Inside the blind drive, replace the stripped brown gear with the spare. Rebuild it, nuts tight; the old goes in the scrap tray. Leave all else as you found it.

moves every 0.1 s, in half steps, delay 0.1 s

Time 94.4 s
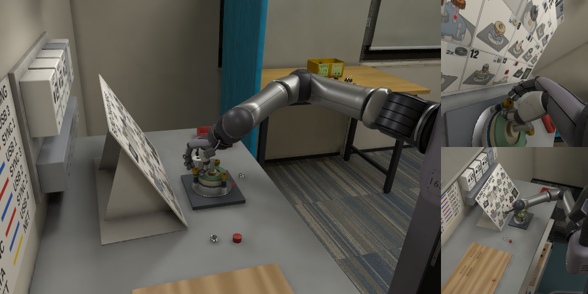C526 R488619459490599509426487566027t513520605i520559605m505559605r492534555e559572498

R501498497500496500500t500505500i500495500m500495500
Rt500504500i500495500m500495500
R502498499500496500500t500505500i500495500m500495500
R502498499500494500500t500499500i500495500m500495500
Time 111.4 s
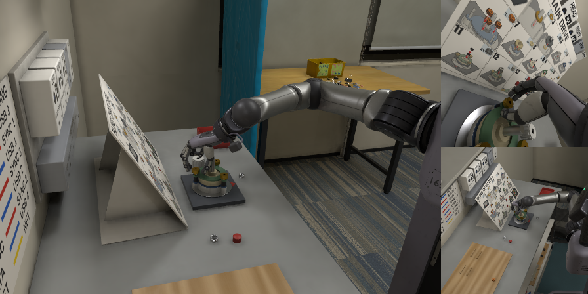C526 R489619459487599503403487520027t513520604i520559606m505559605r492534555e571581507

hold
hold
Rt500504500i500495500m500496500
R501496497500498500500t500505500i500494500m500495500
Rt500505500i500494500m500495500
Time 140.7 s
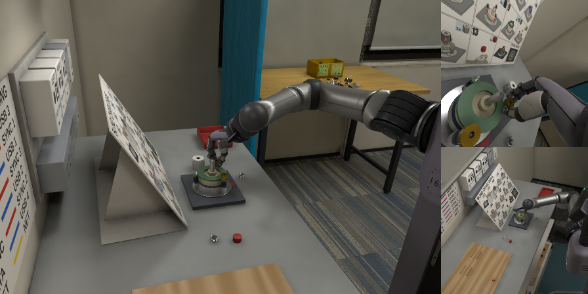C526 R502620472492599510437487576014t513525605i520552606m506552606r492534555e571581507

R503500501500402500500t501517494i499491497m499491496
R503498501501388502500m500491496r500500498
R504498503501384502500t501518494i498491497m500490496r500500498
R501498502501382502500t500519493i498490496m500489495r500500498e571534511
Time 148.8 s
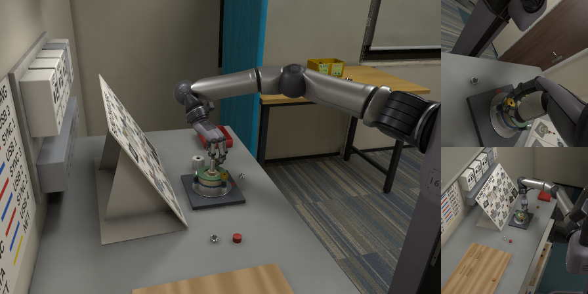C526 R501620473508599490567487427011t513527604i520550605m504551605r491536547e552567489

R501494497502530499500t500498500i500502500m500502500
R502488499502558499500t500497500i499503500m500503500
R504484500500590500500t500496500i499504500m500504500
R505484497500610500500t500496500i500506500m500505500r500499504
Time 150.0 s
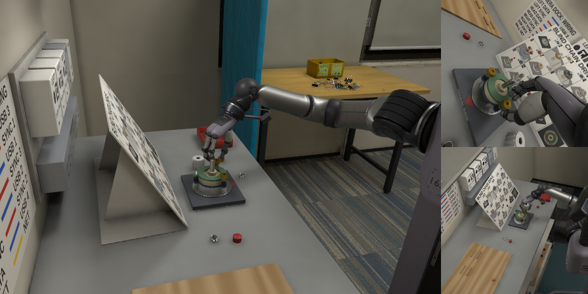C526 R502617473490599493420488441027t512520604i520559606m505559606r491534555e590597512

R501498493501626502500
R499498494501626502500
R497502495501628502500
R498506496499626503500
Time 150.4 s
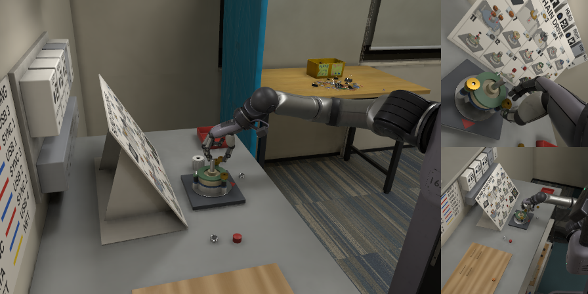C526 R502617472489599502401489511027t512520604i520559606m506559606r492534555e591596512

R496510497502616504500
R499510498504598503500
R500506500503564501500
hold
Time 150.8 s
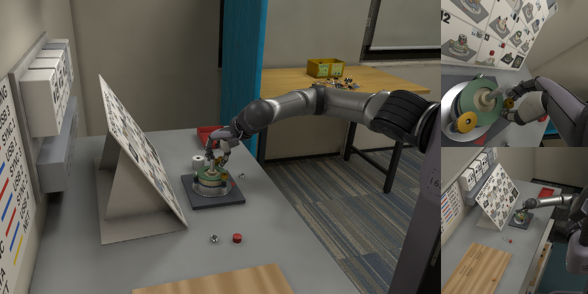C526 R502619472491599509429487569027t512520604i520559606m506559606r492534555e575586509

R500498500500510500500
hold
hold
Rt500503501i500495500m500495500
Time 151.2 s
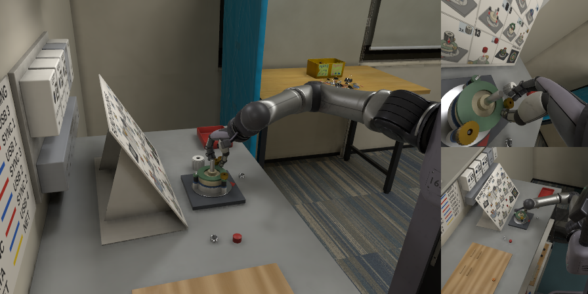C526 R502619472492599510435487575027t512520604i520559606m506559606r492534555e572583507

R501498497500498500500t500504501i500494500m500494500
R501498497500496500500t500505500i500494500m500494500
Rt500506500i500494500m500494500
R502500499500496500500t500506500i500494500m500494500
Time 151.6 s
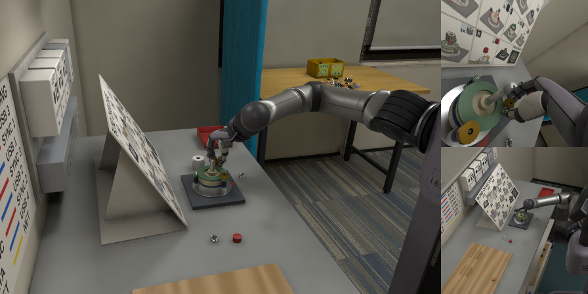C526 R501619472492599510434487574017t513524605i520553606m506553606r492534555e572583507

R502500499500494500500t500501499i500494499m500499499
R502500499500478500500t500506498i500497499m500496498
R502500499500458500500t501514495i499494497m499493496r500500498
R503498501500428500500t502522492i498490496m499489495
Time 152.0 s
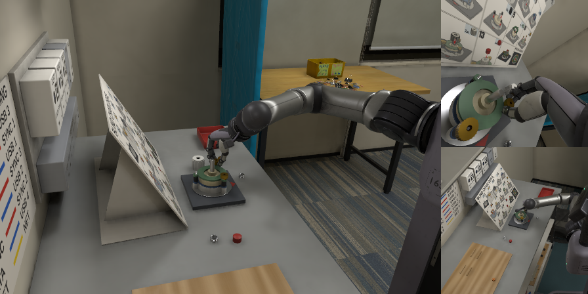C526 R501619472491599509429487569013t513525605i520551606m506552606r492534555e573584508

R503498501500404500500t502522492m499489495r500500497e590568524
R504498503500390500500t501519494m500490496
R504498503501386502500t501520492i498490496m500489495r500500498
R502500504501386502500r500500498
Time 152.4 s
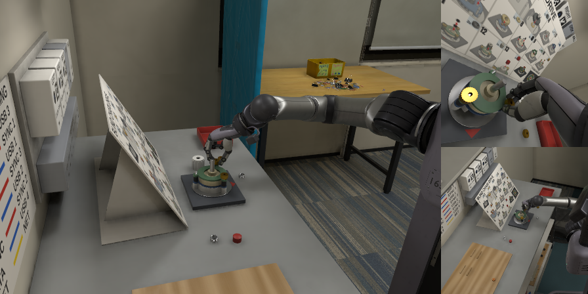C526 R502619472489599503403489521011t514528604i520550605m505551605r492534552e586594512

R501498502499384503500r500500498e533512503
R499498503498384501500r500500498
R498498501498384501500e479498495
R498498501498384501500t500519493r500501498
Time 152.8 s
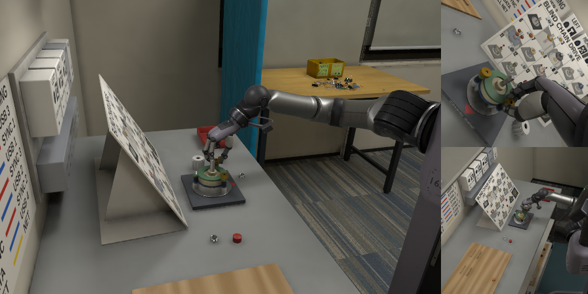C526 R502620473490599495412488454011t514528604i520550605m506552606r492534550e594597513

R498498501498384501500
R496498500498384501500
R497500499498384501500
R496500497498384501500r500501499
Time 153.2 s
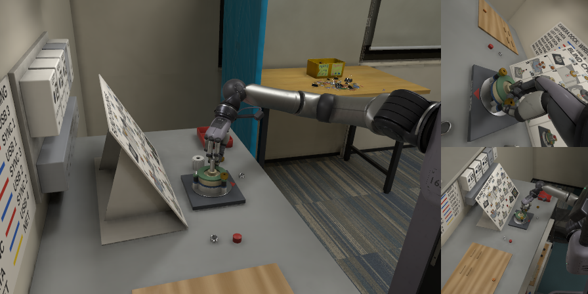C526 R502620473495599489461488409011t513527604i520550605m506551605r492535548e584593511

R496498497499384498500
R497498499499384498500
R497496499502386499500
R496496497500400500500
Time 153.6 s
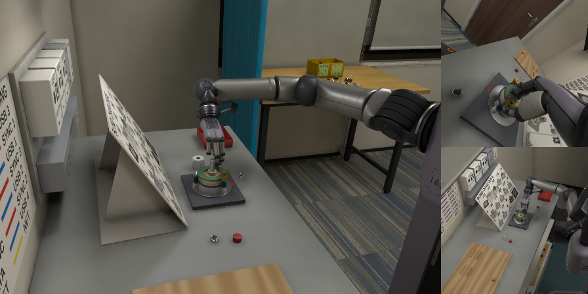C526 R502620473504599487528487405011t513527604i520550605m506551605r492536547e566577504

R496498497500418500500
R498498496500448500500
hold
hold
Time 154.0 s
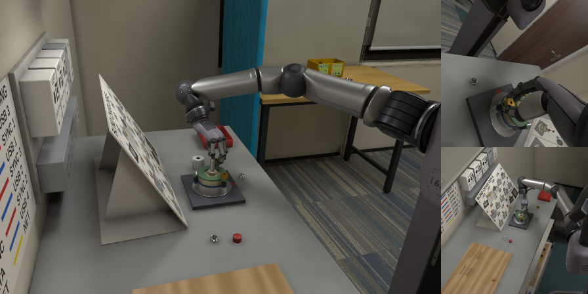C526 R501619473508599490566487426011t513527604i520550605m506551605r492536547e552567490

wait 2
Rt500510497i499495499m499494498
R500496496500506500500t500501500i500499500m500499500
R501492497500530500500t500498500i500501500m500501500
R502488499502560499500t500497500i500503500m500503500
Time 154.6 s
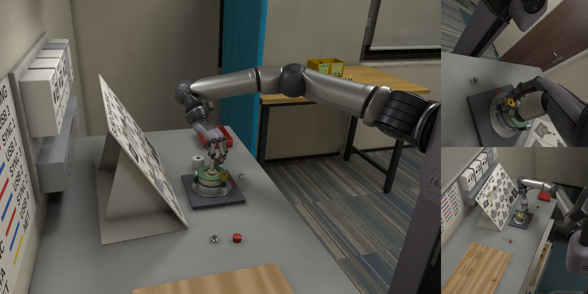C526 R501619473508599490567487427012t514526605i521551606m506552606r492536547e552566489

R504486500502590499500t500497499i500504499m500504499
R506486499499610498500t500495499i500506499m500506499r500499502
R504490496498620501500t499496500i499505500r500499504
R502492495498624501500r500499504
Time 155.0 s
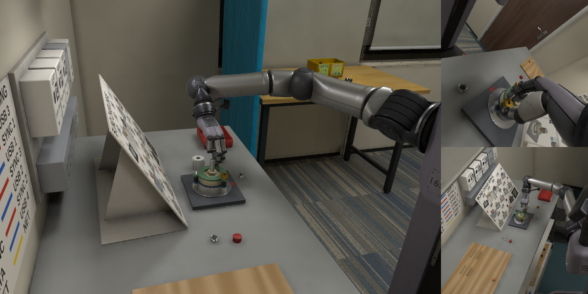C526 R502618473504599489529488405021t514523604i521555605m506556605r492536548e564575502

R503494496500626500500m499501500r500499505
R504496498500628500500r500499504
R504498498500628500500r500499503
R504498498498626501500r500500502
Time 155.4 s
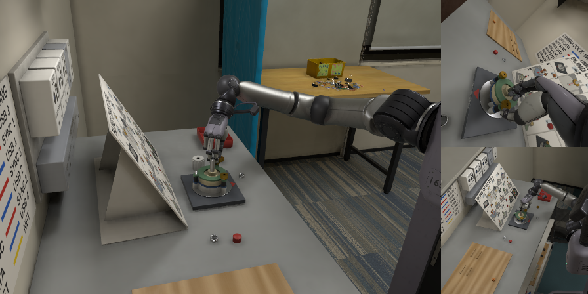C526 R501617473495599490457488411027t513520604i520559605m505559605r492534553e582595509

R503498496498626501500e556514512
R502498495498624501500
R502498495499626503500e498496501
R500498496501626502500
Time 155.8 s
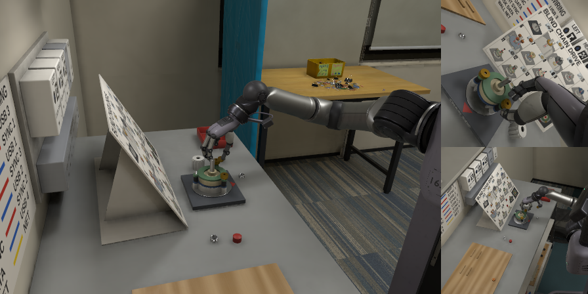C526 R502617473489599496407488465027t513520604i520559605m505559605r492534555e593599512

R499502494501626502500
R497506495501624502500
R498510496501614502500
R497510499501598502500
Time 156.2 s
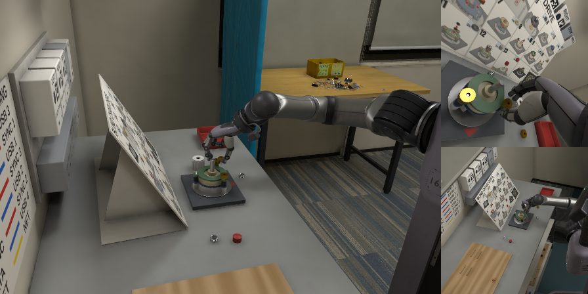C526 R502618472489599504408489536027t513520604i520559605m505559605r492534555e584593511

R498506501503566501500
R500502500
hold
R502498499500502500500
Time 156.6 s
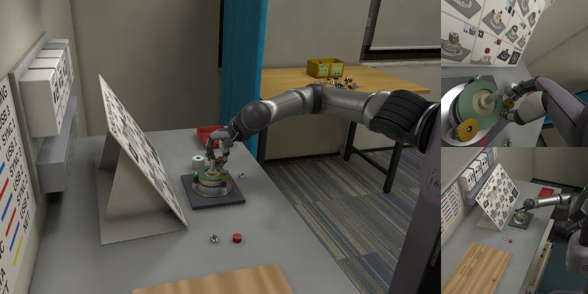C526 R501619472492599510433487573027t513520604i520559605m505559605r492534555e572584507

hold
Rt500504500i500496500m500496500
R501500497500498500500t500505500i500495500
Rt500505500i500495500m500495500
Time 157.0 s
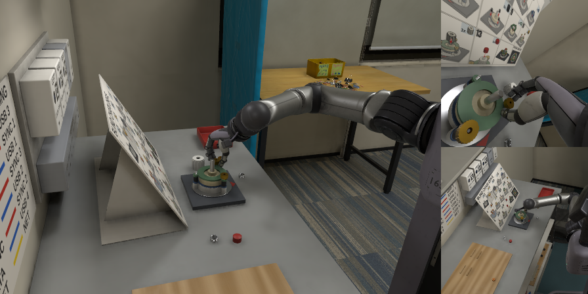C526 R502619472492599510434487574023t513521604i520557605m505557605r492534555e572584507

R502498499500496500500t500504500i500495500m500495500
Rt500504500i500495500m500495500
R502498499501496502500t500502500i500495500m500495500
R501498497501494502500t500503499i500498499m500499499
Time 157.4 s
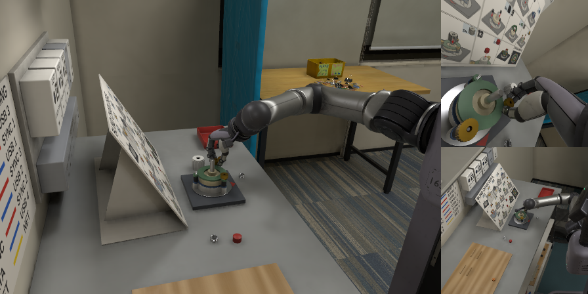C526 R502619472491599509432487572015t513525605i520552606m505552605r492534555e573584507

R502500499500478500500t501512497i499494498m500496498r500500498
R502500499500458500500t502519493i498491496m500493496
R502498499500430500500t502521492i498490496m500491496r500500497e572560522
R503498501500408500500t501520492i498489496m499490496
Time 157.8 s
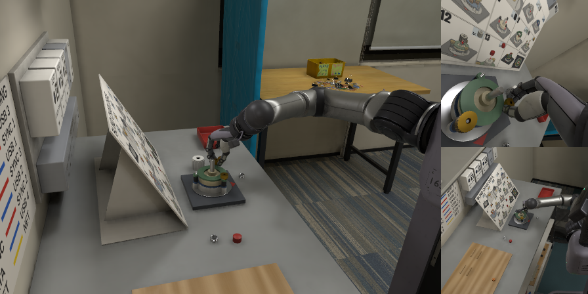C526 R502619472490599508422487561012t514527604i520551605m505552605r492534554e576587509

R501498502500392500500r500500498
R501498502501388502500r500500498
R501498502501386502500r500500498e557526507
R499498503499388503500
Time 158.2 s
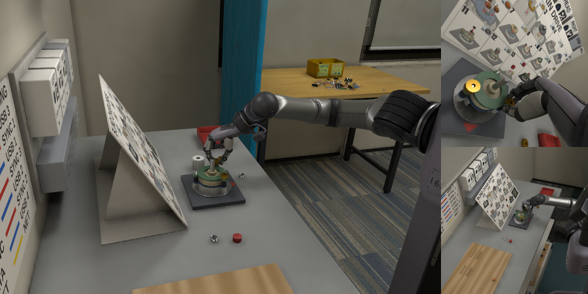C526 R502619472488599501401488503011t514528604i520551605m504551605r492534551e590597512

R499498503498386501500r500500498e504504500
R499498503498386501500
R496498502498386501500
R496498500498386501500t500519493i498488496r500501498e436476488
